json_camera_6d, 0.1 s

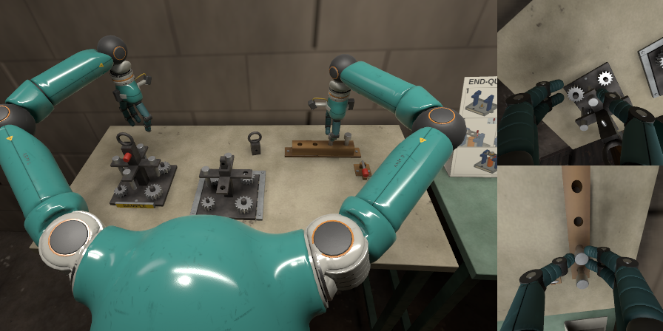R 266 -101 990, 7 66 75, 7 -75 65, 13, tips 0 -15 145, 12 14 146, -12 15 146. L -335 -131 967, 7 72 70, 77 40 -49, 48, tips 0 33 145, 12 -32 147, -12 -32 147. Base. Camera 1571, -7 -72 -70
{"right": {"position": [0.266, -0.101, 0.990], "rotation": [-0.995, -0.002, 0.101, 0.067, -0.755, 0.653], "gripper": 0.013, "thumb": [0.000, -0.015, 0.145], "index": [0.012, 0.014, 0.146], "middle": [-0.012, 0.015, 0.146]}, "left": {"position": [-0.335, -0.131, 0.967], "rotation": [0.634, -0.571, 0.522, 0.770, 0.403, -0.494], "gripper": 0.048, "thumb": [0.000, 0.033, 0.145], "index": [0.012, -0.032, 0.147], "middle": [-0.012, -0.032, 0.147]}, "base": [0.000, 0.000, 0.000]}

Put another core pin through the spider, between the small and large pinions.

{"right": {"position": [0.265, -0.108, 0.983], "rotation": [-0.995, -0.002, 0.100, 0.067, -0.755, 0.653], "gripper": 0.000, "thumb": [0.000, 0.006, 0.134], "index": [0.012, -0.002, 0.140], "middle": [-0.012, -0.002, 0.140]}, "left": {"position": [-0.335, -0.131, 0.967], "rotation": [0.634, -0.571, 0.522, 0.770, 0.403, -0.494], "gripper": 0.049, "thumb": [0.000, 0.033, 0.145], "index": [0.012, -0.033, 0.147], "middle": [-0.012, -0.033, 0.147]}, "base": [0.000, 0.000, 0.000]}
